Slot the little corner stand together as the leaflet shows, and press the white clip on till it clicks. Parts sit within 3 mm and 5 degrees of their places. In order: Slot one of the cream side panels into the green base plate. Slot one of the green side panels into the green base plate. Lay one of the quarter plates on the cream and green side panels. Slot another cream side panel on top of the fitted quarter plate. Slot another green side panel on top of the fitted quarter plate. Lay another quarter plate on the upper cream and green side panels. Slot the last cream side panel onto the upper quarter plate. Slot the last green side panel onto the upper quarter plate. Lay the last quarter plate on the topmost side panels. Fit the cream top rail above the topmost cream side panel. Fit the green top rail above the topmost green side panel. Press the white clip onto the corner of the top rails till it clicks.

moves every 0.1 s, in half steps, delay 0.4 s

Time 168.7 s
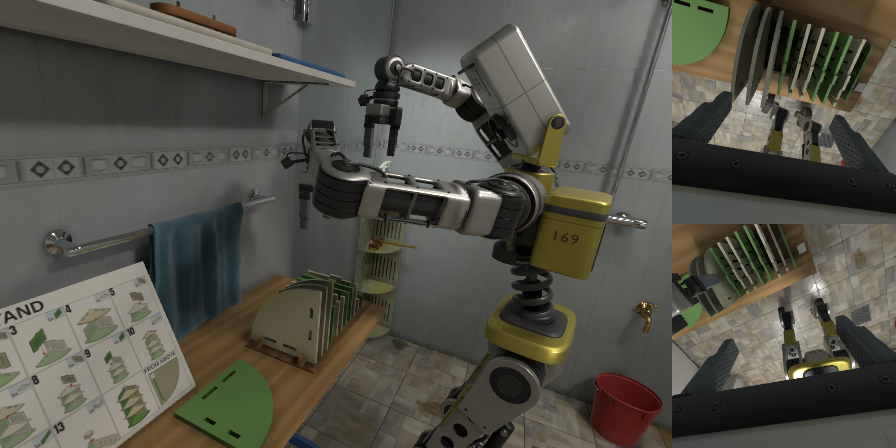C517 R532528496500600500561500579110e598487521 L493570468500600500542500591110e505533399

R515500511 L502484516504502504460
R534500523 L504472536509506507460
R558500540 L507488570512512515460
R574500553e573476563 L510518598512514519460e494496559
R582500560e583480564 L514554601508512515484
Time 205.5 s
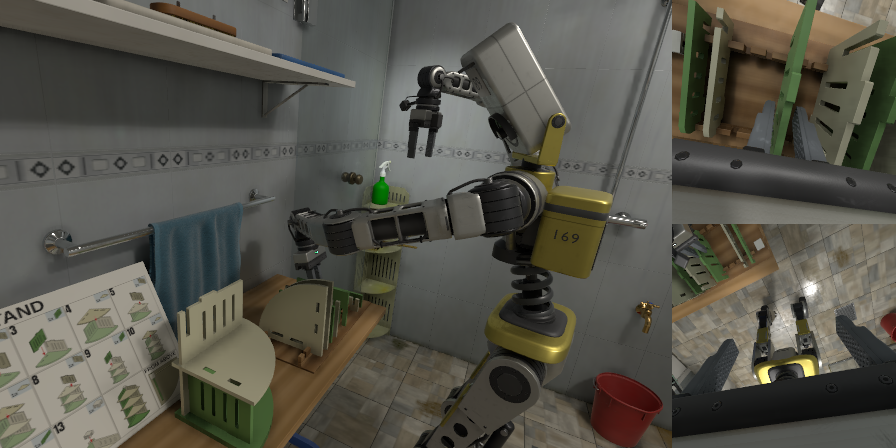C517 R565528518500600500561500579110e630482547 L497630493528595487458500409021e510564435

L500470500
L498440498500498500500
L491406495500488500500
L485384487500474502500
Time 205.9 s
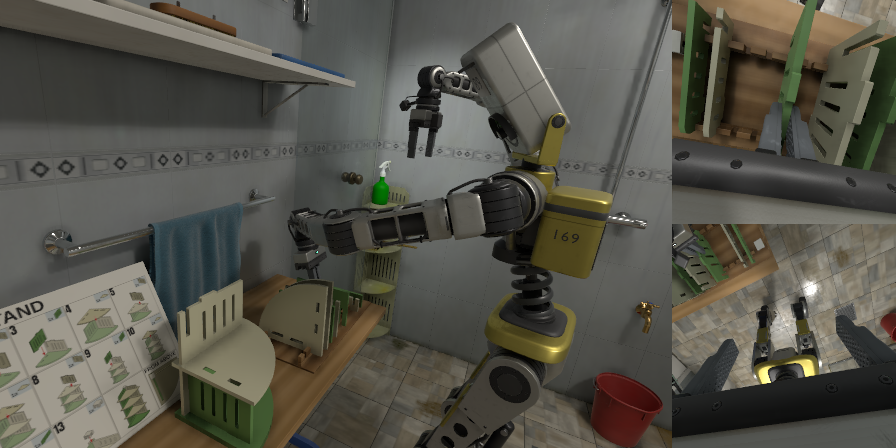C517 R565528518500600500561500579110e630482547 L497630492528595487458500409007e510564435

L474376477498454504500
L464380465497438506500e481446446
L456386458497426506500e484448441
L451392451497418506500e488450439
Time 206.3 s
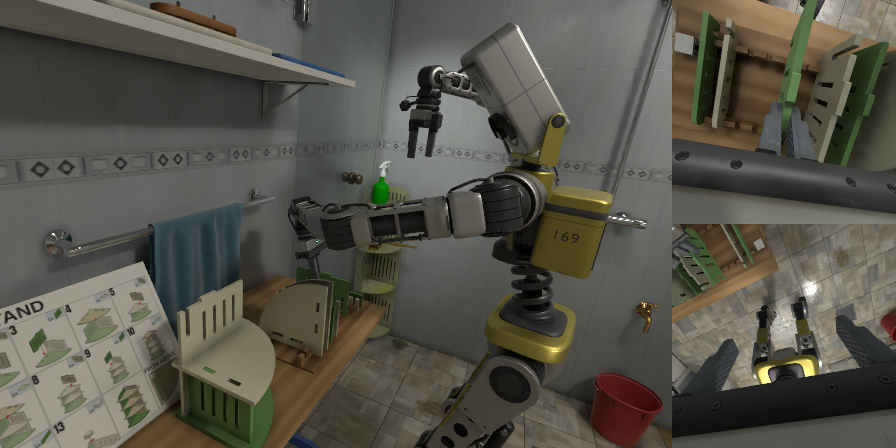C517 R565528518500600500561500579110e630482547 L496615492528595489464500407007e507557430

L448400439497414506500
L448408425497412508500
L451418412497410508500
L452428404497410506500
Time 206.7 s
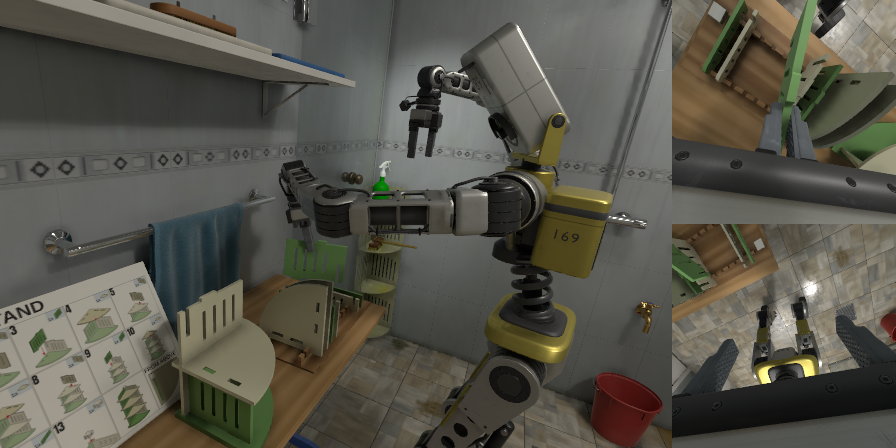C517 R565528518500600500561500579110e630482547 L488590484526597500510498401007e503546417

L453436396498414504500
L455444390498416504500
L456452386498414504500
L460460381498414504500
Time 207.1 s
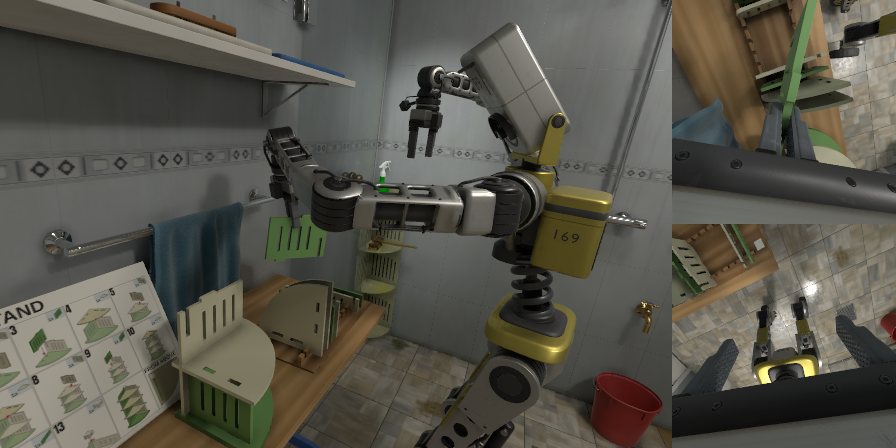C517 R565528518500600500561500579110e630482547 L477571467515598513569499427007e504540400

L464468377500414504500e538488422
L467476375504412504500
L471488372507412505500
L475498370509414505500
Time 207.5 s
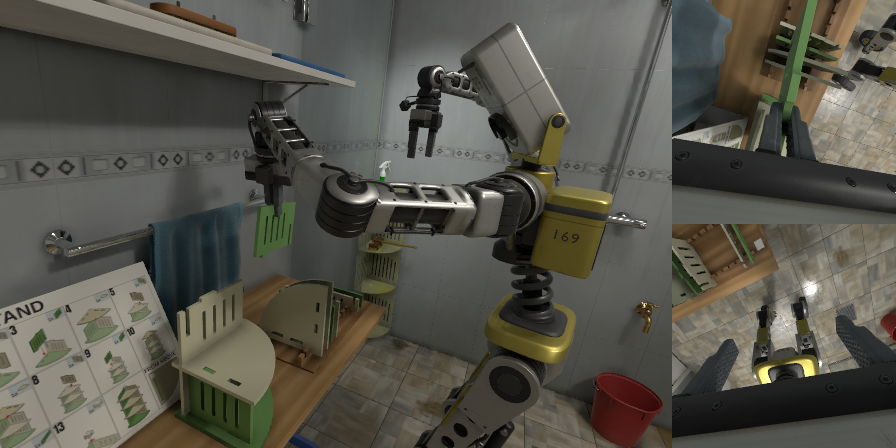C517 R565528518500600500561500579110e630482547 L468559444502598518598501483007e510537383

L479514371511416505500
L482530375511418505500
L485552393509430505500
L490566419508448503500
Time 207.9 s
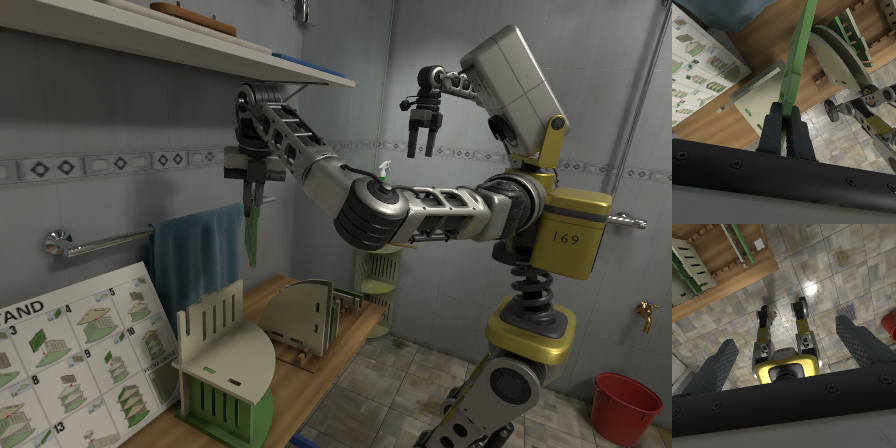C517 R564528518500600500561500579110e630483546 L461555417487598518589504545007e520537367

L495560454504470502500
L498544482502488502500
L500522498
hold
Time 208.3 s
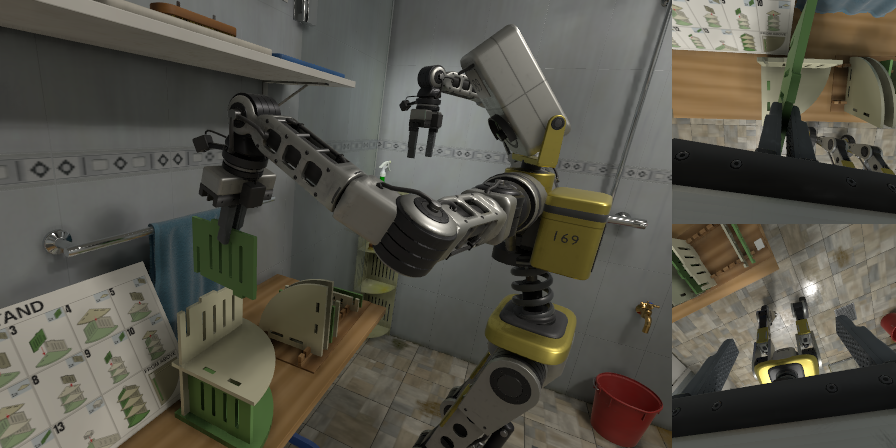C517 R565528518500600500561500579110e630483546 L457563392475596514552501586007e533539354

hold
L500500500
L500504500
L500518500
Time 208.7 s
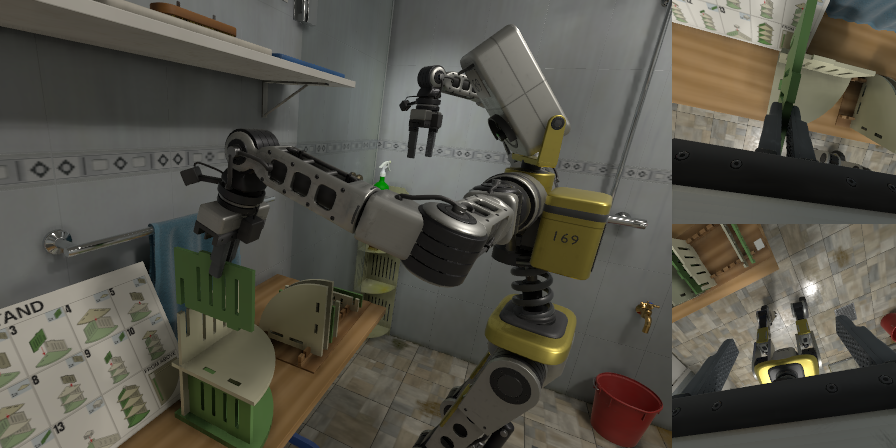C517 R564528518500600500561500579110e630483546 L457571388472595514544500590007e536539352

L500534502
L500546502
L502552500
L502552500
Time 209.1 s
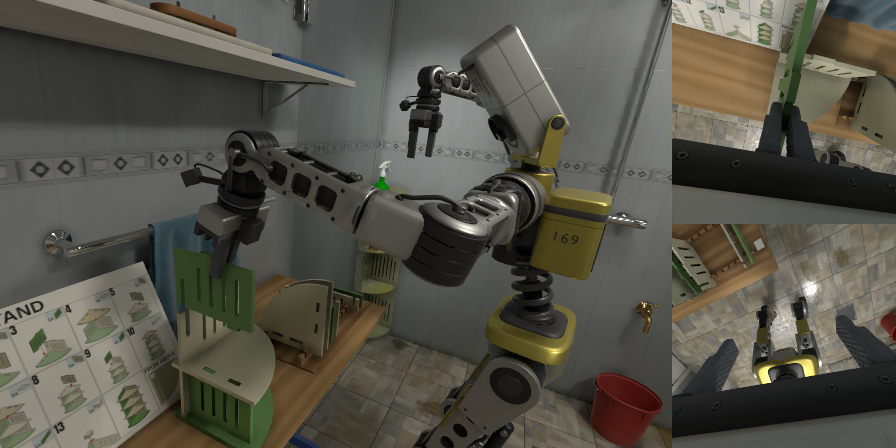C517 R565528518500600500561500579110e630483546 L457573388472595514544500590007e536539352

L500546500
L500534500
L500522500
L500510500
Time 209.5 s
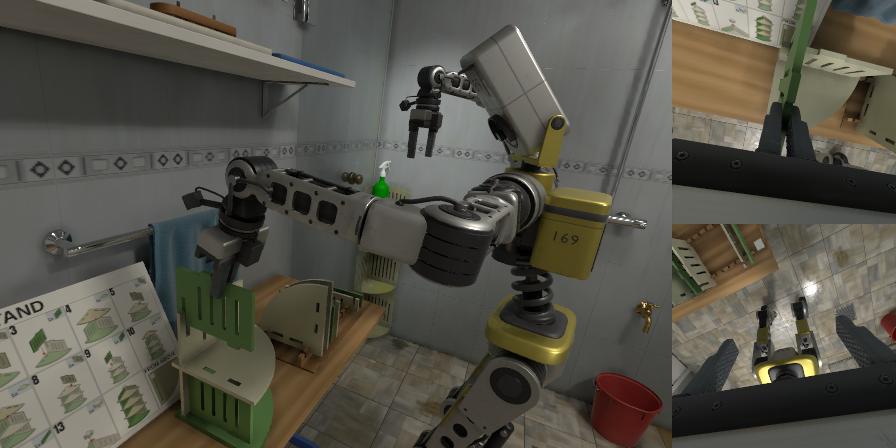C517 R565528518500600500561500579110e630483546 L457583388472595514544500590007e538538351

hold
L500500500
hold
L500504500
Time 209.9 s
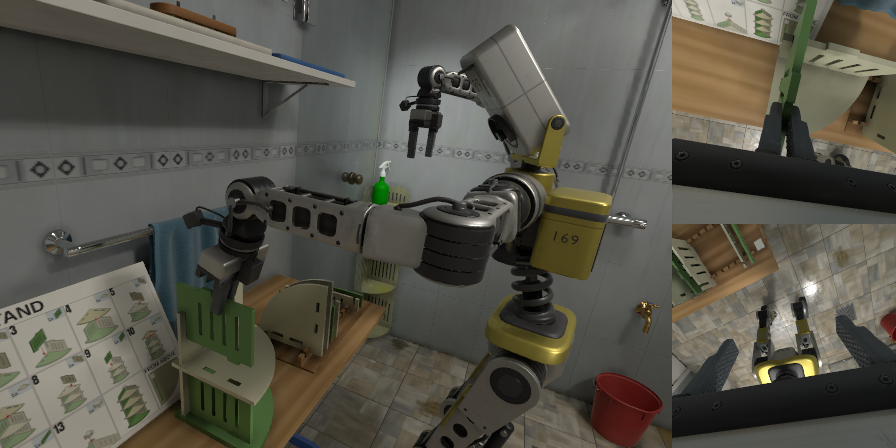C517 R565528518500600500561500579110e630483546 L457589388472595514544500590007e538538351

L502526500
L502544500
L500548500
L500542500
L500530500
L500520500
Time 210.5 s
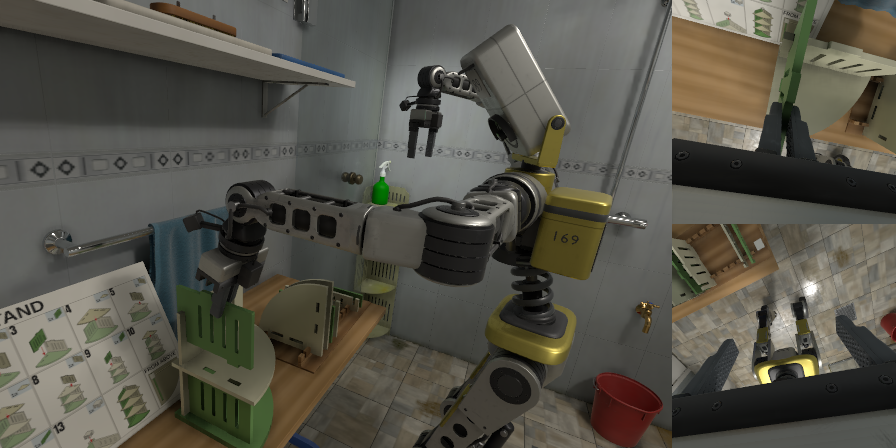C517 R565528518500600500561500579110e630483546 L457593388472595514544500590007e538538351

L500510500
hold
hold
L500502500500500500514
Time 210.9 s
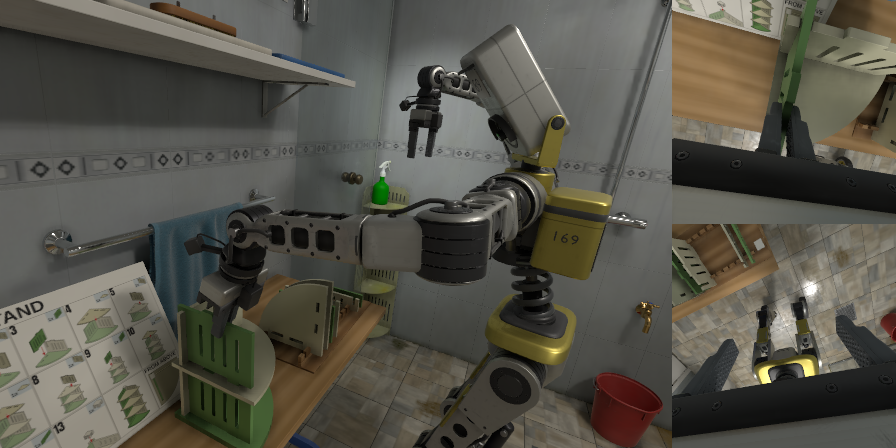C517 R564528518500600500561500579110e630483546 L457600388472595514544500590007e537538351

hold
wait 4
L502494498
L512464495
L522434496
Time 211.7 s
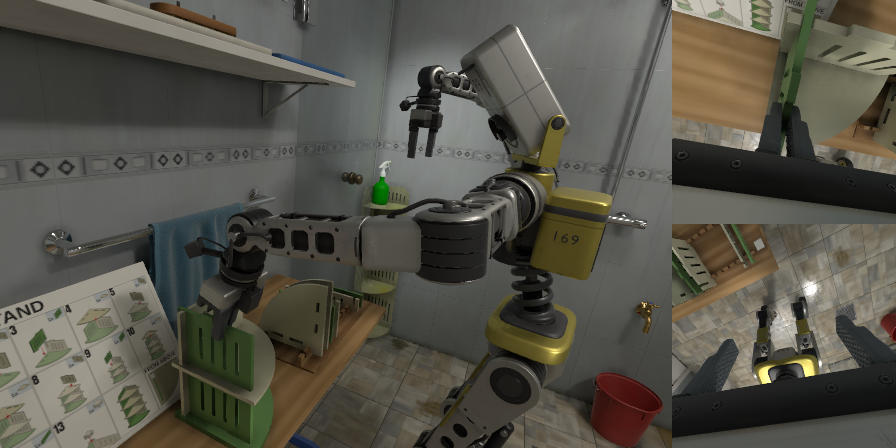C517 R565528518500600500561500579110e630483546 L457601388472595514544500590019e537538351

L536416517496498496500
L547418544491498493500
L550436573489496489500
L550456594489496487500
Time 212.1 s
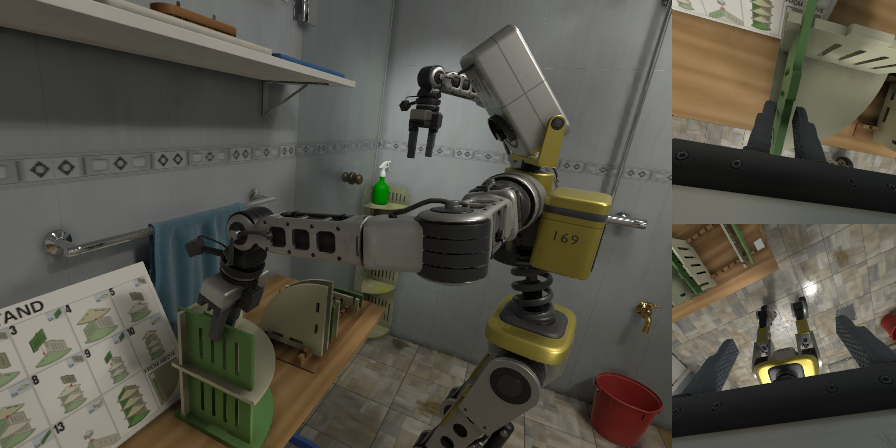C517 R564528518500600500561500579110e630483546 L459597388472595514544500590021e540537349

L549478608491498487500
L545494612493500487500
L543506612493500487500e434510559
L541514612495502486500e432508565
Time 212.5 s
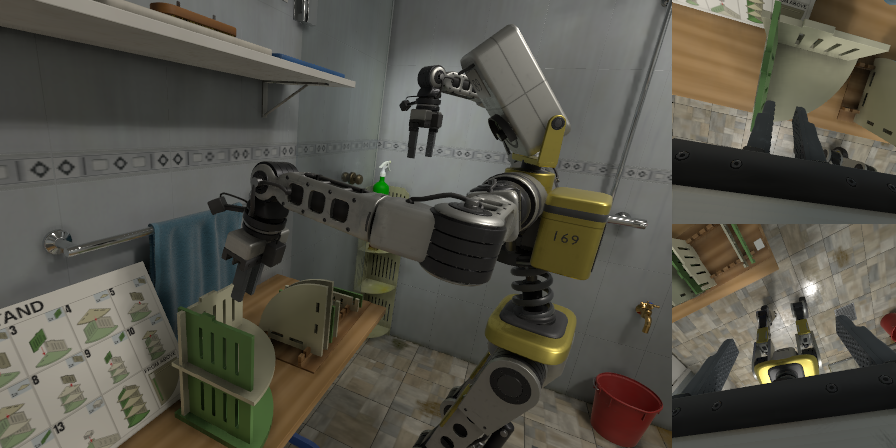C517 R565528518500600500561500579110e630483546 L468581398477597507542503591021e536538352

L540522615497502488500e437510571
L537528613497502488500e439512578
L537534611497500488500
L537544605499500488500
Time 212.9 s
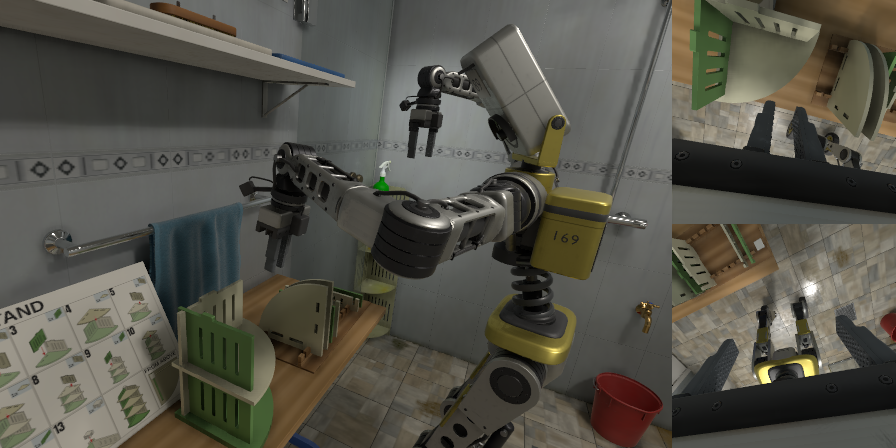C517 R565528518500600500561500579110e630482547 L478580422486599501542505591021e522540364

L533558593501500490500
L526564576503498494500
L517554549504498496500
L508540523
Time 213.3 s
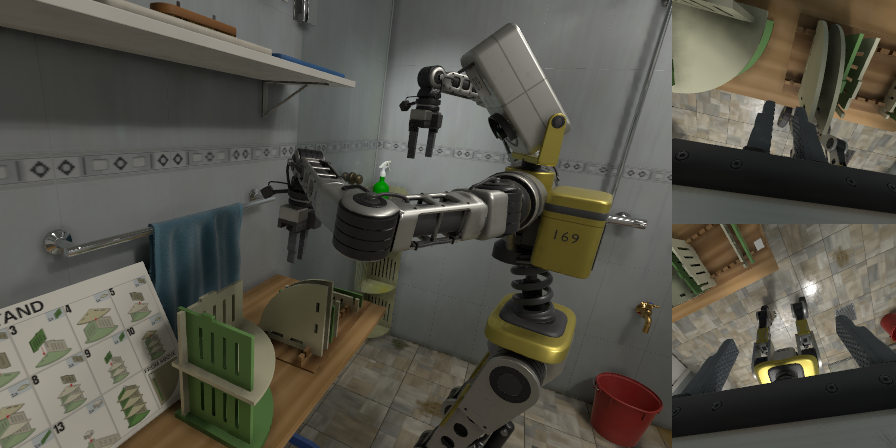C517 R565528518500600500561500579110e630482546 L486587446495600498543504590021e511544381

L503520508
L500506502
hold
hold
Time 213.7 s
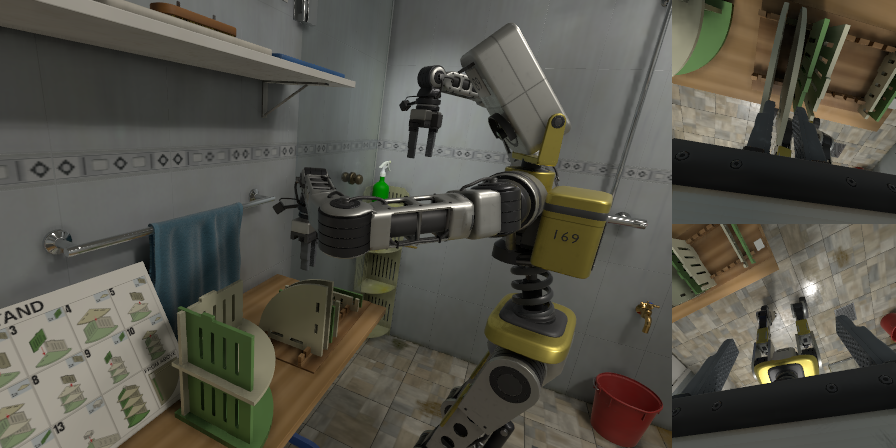C517 R564528518500600500561500579110e630482546 L491598460500600500542500591021e507548390

L500520498
L500540500
L500554500
L500556500
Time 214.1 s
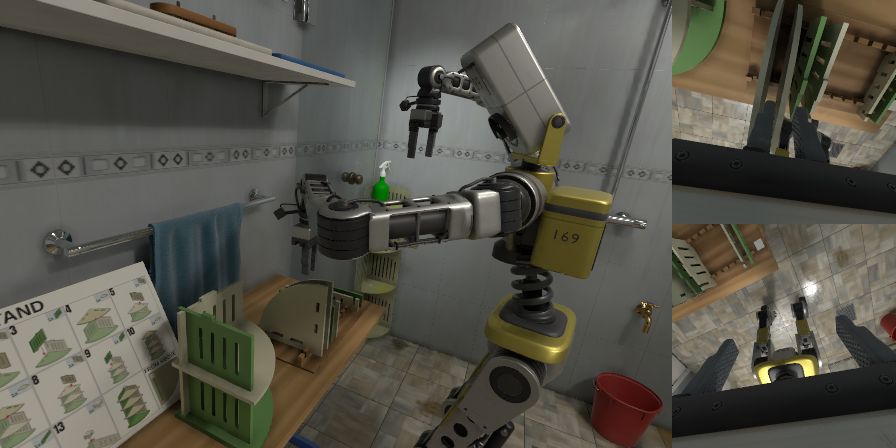C517 R565528518500600500561500579110e630482546 L491600460500600500542500591021e507549390

L500550500
L500538500
L500522500
hold
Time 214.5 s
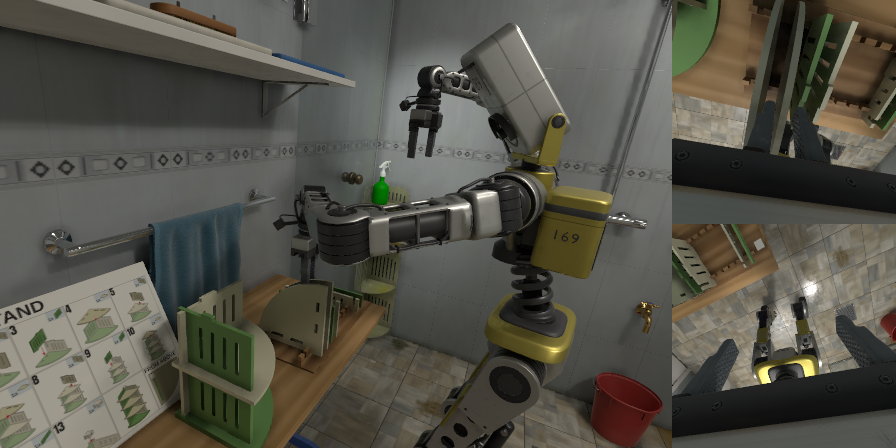C517 R565528518500600500561500579110e630482546 L491610460500600500542500591021e508552390

hold
hold
L500500500500500500479
hold
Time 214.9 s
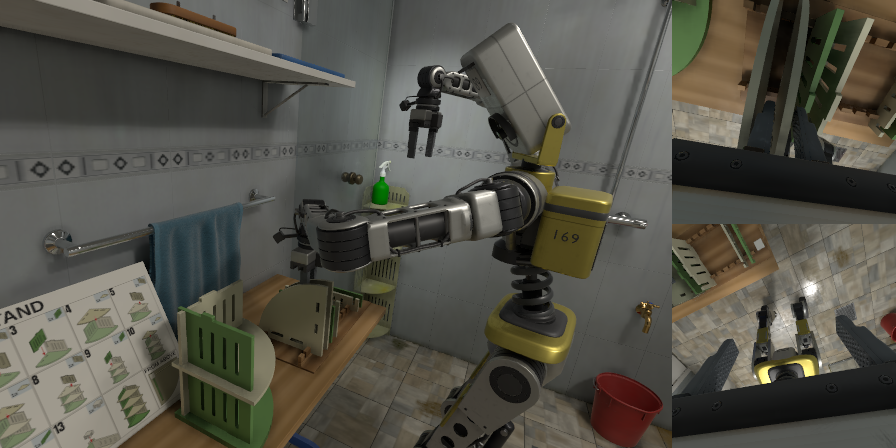C517 R565528518500600500561500579110e630482546 L491616460500600500542500591021e508554390

hold
hold
L500492500
L500480500
L500462500e498480496
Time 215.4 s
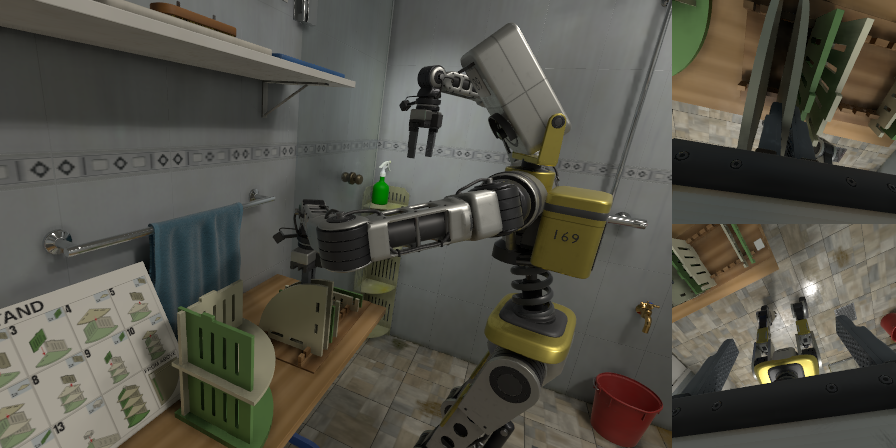C517 R565528518500600500561500579110e630482546 L491616460500600500542500591007e508554390

L500448500
L500424498502502500500
L498398498504504502500
L498378496515512507500
L497374492527526511500
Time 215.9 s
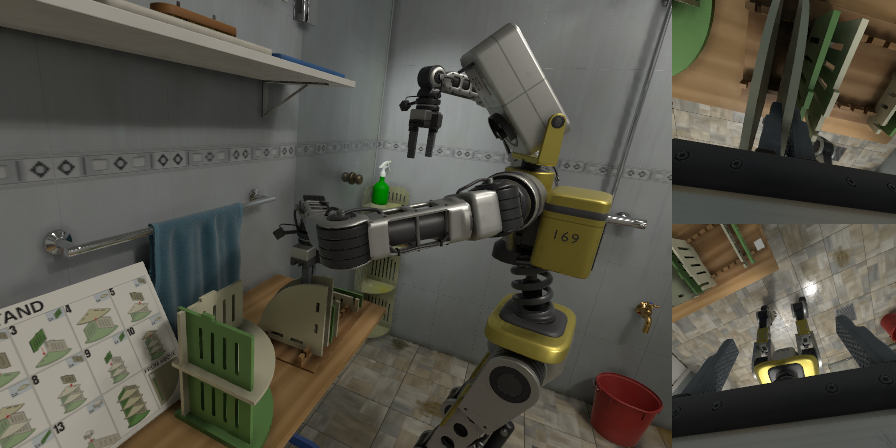C517 R564528518500600500561500579110e630482546 L491610460500600500542500591007e508551390

L497376486540540518500
L496378478551550525500
L494388460552556535500
L491406435541558550500
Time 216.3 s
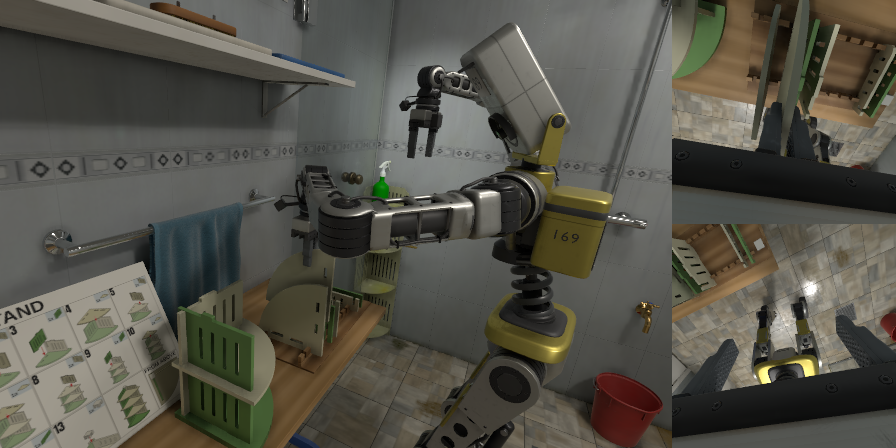C517 R564528519500600500561500579110e630482546 L491588460497600508548495587007e509544384

L489436409524554564500
L485466389507546574500e644478391
L482490379496536579500e660488410
L480506377488526580500e664504431
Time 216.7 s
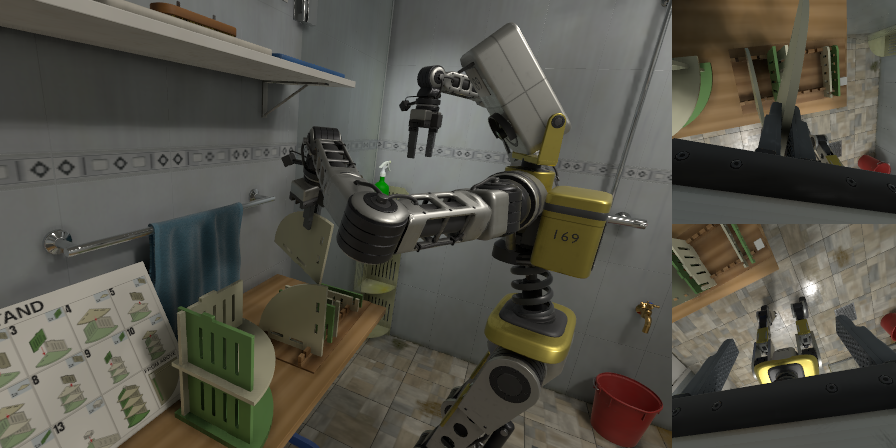C517 R564528518500600500561500579110e630482547 L490563453486588545579483558007e524539362

L478516380482520582500e662516454
Re502500500 L477524386480516582500e650532475
Re500498498 L472534396480510582500e628548493
L467544409478504585500e599558504
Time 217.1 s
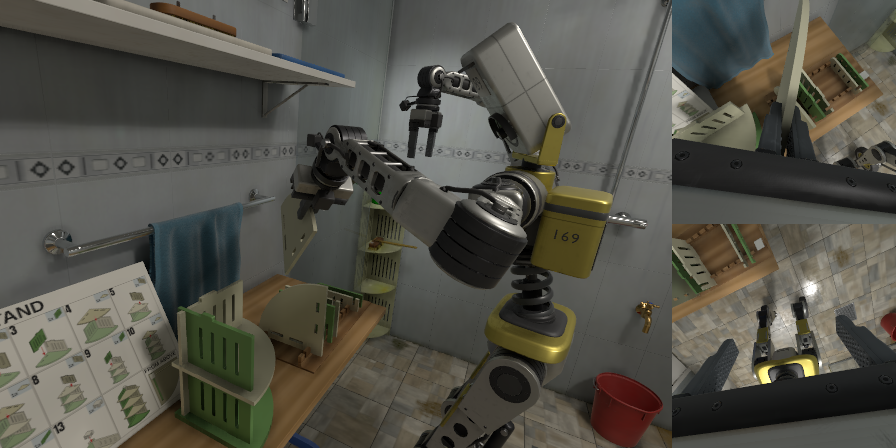C517 R565528518500600500561500579110e630482547 L486557430459571557591529530007e557536342

L463556427478498581500e563564510
L461566448477492573500e525572514
L464578465480490562500e499574514
L472588479485492552500e483568514
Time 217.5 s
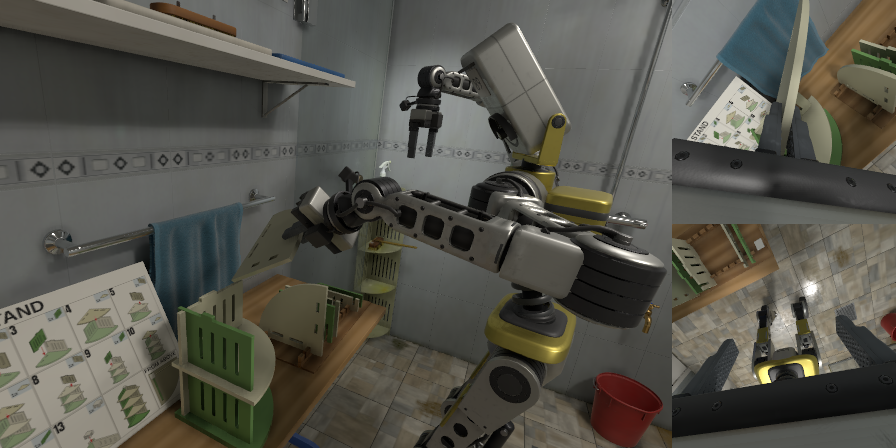C517 R565528518500600500561500579110e630482546 L481564406428544554559579515007e584546340

L481582486491494535500e475552513
L494560497496498517500e481528508
L500534500
L500514500
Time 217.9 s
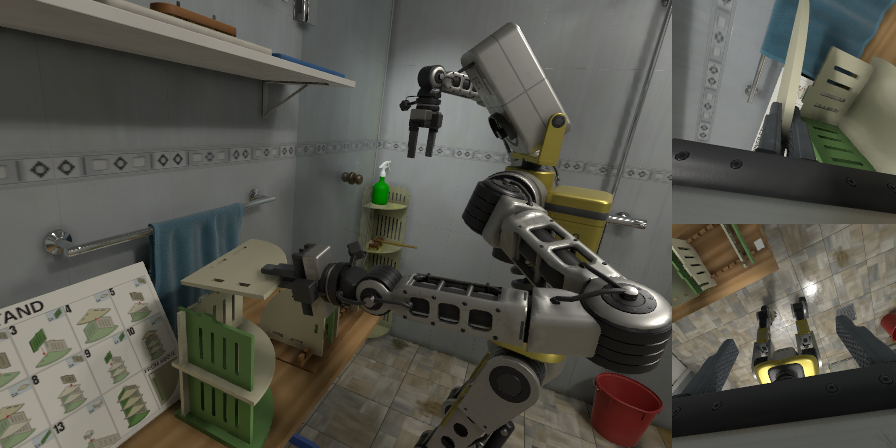C517 R564528518500600500561500579110e631482546 L473579396412509546512599503007e585561342

L500502500500500502500
hold
hold
L500506500
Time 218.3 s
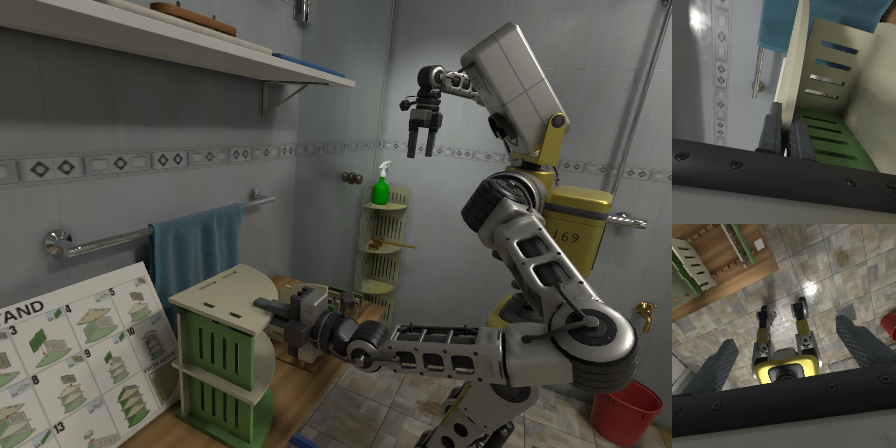C517 R565528518500600500561500579110e630482546 L471590395410501544501600500007e583565343

L500516502500500502500
L500520502
L500518500
hold
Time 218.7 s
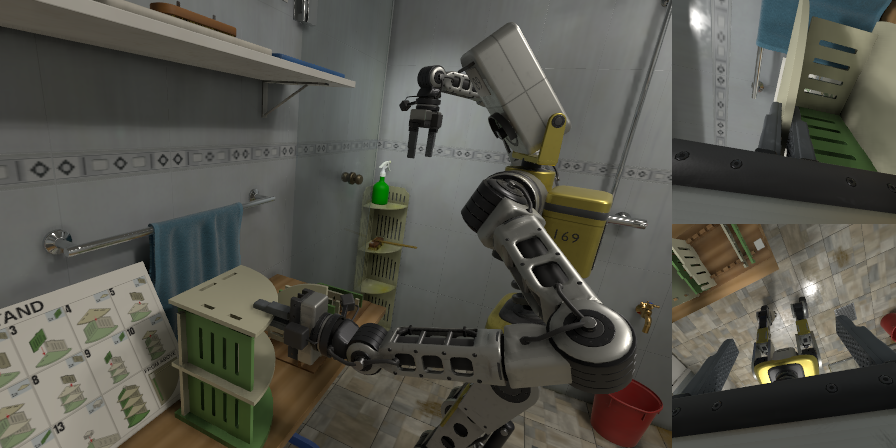C517 R565528518500600500561500579110e630482546 L471590395410500544500600500007e582565344

L500502500
hold
hold
L500502500500500500514
